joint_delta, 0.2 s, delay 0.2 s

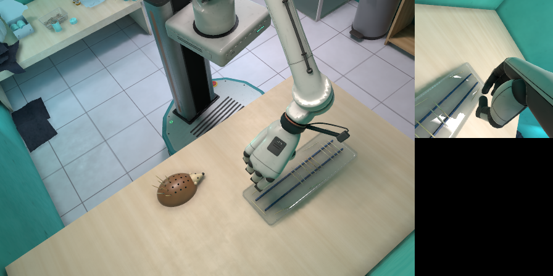R joints 23 38 92 -62 63 72, 574 -351 66, -20 5 -98, 3 -100 -6, 0, tips 24 52 155, 26 81 157, 9 61 105, -14 58 94, -30 56 85. Torso joints 520. Base. Camera 821 -728 954, -44 34 -83, 73 68 -11

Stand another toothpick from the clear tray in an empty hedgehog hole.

R465474582527363750501t500499500i500500500m500500500r500500499l500499499 B500500500
